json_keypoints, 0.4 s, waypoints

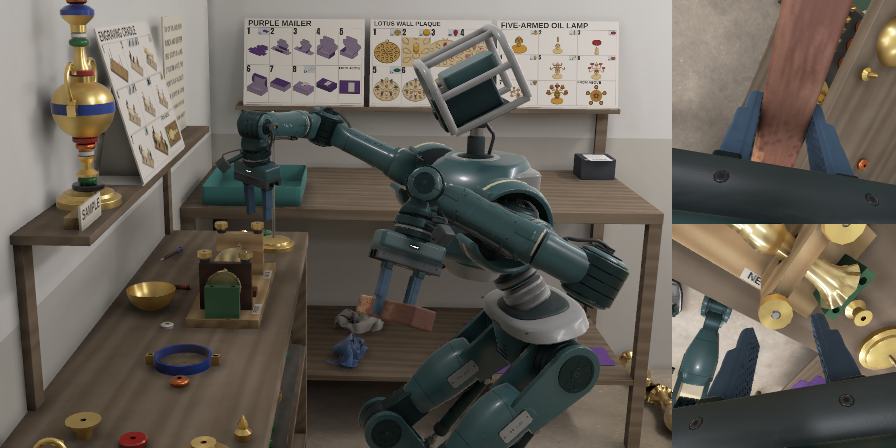R 452 -250 919, -6 -13 -99, 54 -84 8, 46. L 352 456 923, 34 27 -90, 94 -4 34, 36. Base. Camera 765 1744 1420, -23 -94 -25, -97 24 1
{"right": {"points": [459.2, -234.3, 1037.6, 434.1, -222.9, 916.3, 469.7, -277.7, 921.5]}, "left": {"points": [311.8, 424.0, 1031.2, 378.7, 454.6, 932.3, 326.3, 457.1, 913.4]}, "base": [0.0, 0.0, 0.000]}

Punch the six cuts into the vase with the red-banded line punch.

{"right": {"points": [501.5, -189.4, 1044.0, 473.5, -194.1, 922.9, 529.5, -227.7, 929.0]}, "left": {"points": [311.7, 423.7, 1032.0, 361.9, 455.2, 927.1, 343.1, 456.0, 920.3]}, "base": [0.0, -0.2, 0.000]}
